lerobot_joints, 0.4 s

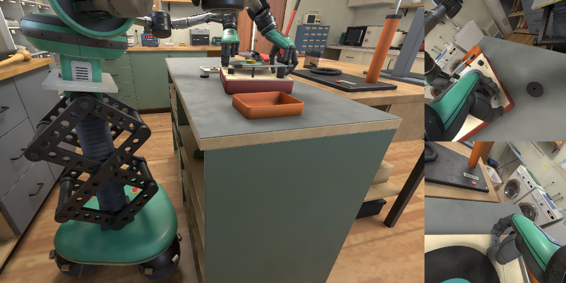R joints 102 42 -95 85 56 -95 100, 620 -272 928, 0 0 -100, 53 -85 0, 33, tips 15 22 124, 23 71 125, 6 71 125, -10 40 66, -21 39 60. L joints 86 12 -65 59 103 -93 -74, 535 -20 930, -1 0 -100, 51 86 0, 33, tips 15 -22 124, 24 -70 126, 6 -71 125, -10 -40 66, -22 -39 59. Torso joints 213. Base. Camera 18 -861 1057, 42 78 -47, 88 -47 1
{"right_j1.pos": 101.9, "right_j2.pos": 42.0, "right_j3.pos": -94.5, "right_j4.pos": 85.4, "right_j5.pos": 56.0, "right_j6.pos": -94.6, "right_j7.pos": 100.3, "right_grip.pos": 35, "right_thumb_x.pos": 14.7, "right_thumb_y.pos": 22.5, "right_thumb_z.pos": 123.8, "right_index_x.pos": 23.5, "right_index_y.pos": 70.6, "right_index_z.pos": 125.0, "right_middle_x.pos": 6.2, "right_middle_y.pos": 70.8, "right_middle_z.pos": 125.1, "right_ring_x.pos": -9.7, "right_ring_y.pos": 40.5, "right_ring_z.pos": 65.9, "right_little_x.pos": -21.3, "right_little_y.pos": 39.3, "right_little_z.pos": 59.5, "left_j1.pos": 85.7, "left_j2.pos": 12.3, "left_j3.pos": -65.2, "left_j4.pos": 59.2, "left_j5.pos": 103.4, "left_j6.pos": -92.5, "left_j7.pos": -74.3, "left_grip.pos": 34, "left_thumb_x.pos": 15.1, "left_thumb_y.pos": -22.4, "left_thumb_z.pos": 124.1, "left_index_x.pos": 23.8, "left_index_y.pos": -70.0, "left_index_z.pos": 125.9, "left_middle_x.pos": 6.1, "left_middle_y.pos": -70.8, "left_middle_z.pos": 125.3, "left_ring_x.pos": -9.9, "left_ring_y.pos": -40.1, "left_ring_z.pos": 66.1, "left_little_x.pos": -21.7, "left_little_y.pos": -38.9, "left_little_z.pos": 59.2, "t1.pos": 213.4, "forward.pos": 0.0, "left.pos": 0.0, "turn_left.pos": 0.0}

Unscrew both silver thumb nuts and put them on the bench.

{"right_j1.pos": 101.9, "right_j2.pos": 42.1, "right_j3.pos": -94.5, "right_j4.pos": 85.6, "right_j5.pos": 55.9, "right_j6.pos": -94.2, "right_j7.pos": 99.7, "right_grip.pos": 21, "right_thumb_x.pos": 15.0, "right_thumb_y.pos": 28.7, "right_thumb_z.pos": 124.1, "right_index_x.pos": 23.5, "right_index_y.pos": 64.5, "right_index_z.pos": 125.0, "right_middle_x.pos": 6.2, "right_middle_y.pos": 63.1, "right_middle_z.pos": 125.1, "right_ring_x.pos": -9.7, "right_ring_y.pos": 40.5, "right_ring_z.pos": 66.6, "right_little_x.pos": -21.3, "right_little_y.pos": 39.1, "right_little_z.pos": 60.1, "left_j1.pos": 85.5, "left_j2.pos": 12.5, "left_j3.pos": -65.2, "left_j4.pos": 59.7, "left_j5.pos": 103.3, "left_j6.pos": -92.2, "left_j7.pos": -73.6, "left_grip.pos": 18, "left_thumb_x.pos": 15.2, "left_thumb_y.pos": -28.9, "left_thumb_z.pos": 124.1, "left_index_x.pos": 23.8, "left_index_y.pos": -59.4, "left_index_z.pos": 124.9, "left_middle_x.pos": 6.0, "left_middle_y.pos": -62.0, "left_middle_z.pos": 125.3, "left_ring_x.pos": -9.9, "left_ring_y.pos": -40.2, "left_ring_z.pos": 65.9, "left_little_x.pos": -21.5, "left_little_y.pos": -38.9, "left_little_z.pos": 59.2, "t1.pos": 213.4, "forward.pos": 0.0, "left.pos": 0.0, "turn_left.pos": 0.0}
